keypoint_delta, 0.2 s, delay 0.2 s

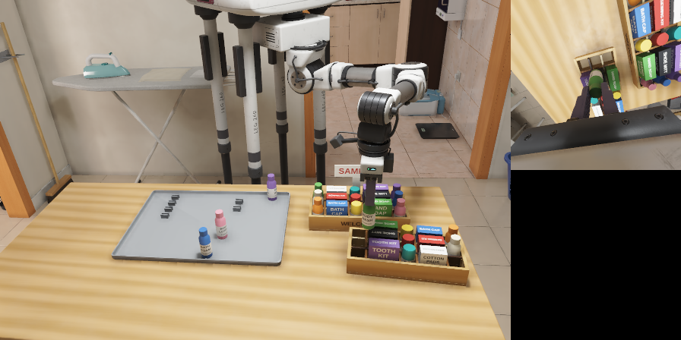R 229 566 850, 0 100 0, 27 0 96, 20. Base. Camera 759, -4 49 87, 100 7 0

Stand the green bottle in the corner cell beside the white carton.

R593485460505501509499501492 B500500500
